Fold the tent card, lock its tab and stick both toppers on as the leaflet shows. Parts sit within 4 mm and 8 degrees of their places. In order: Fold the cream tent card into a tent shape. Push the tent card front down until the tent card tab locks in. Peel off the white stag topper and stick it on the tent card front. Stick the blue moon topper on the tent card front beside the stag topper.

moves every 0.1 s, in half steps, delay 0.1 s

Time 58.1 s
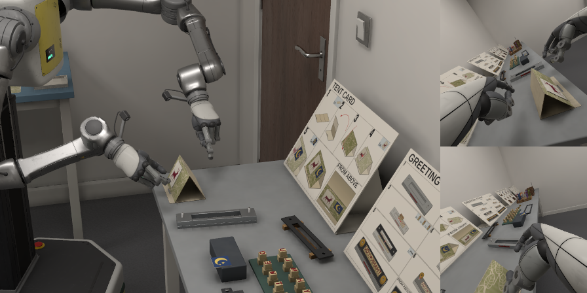C525 R457727678578560520524501403027t515520622i517578624m507547580r489543571e330723677 L481728726504598480456520587000t527415602i531382631m505456571r489459563e456645834

R544480399491502533500t500503500e582444415 L496492491
R545480401491502533500t500501500i500498499e580440425 L496494491
R545480401491502533500t500501500i500500499e582436433 L497492493
R544480399492502532500t500501500i500501500 L497492493
R544480399492500532500 L497492493500498500500
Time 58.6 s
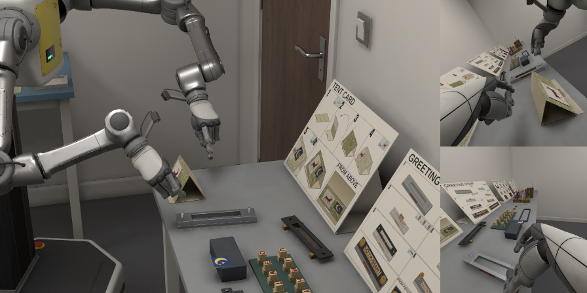C525 R469723651557581514523501403023t515523622i517577623m507547580r489543571e350708655 L481727723504598480455520587000t527415602i531382631m505456571r489459563e456644832

R547480400492500532500 L496492491
R547480400491502533500 L496492491
R547482400490502531500e590432477 L496492491
R547482400490500531500 L496492491
R546482398490500531500 L496492491498498501500
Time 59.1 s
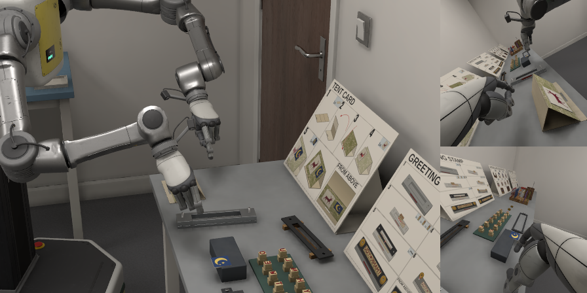C525 R480720625532594509522501403023t515524622i517578623m507547580r489543571e371692646 L481725720504598480454519587000t527415602i531382631m505456571r489459563e456644829

R547486400490502531500 L497492493
R547494404490502531500 L497492493
R543506415490500531500 L496492491
R528528441491500519500 L494492492
R513550470 L494492492
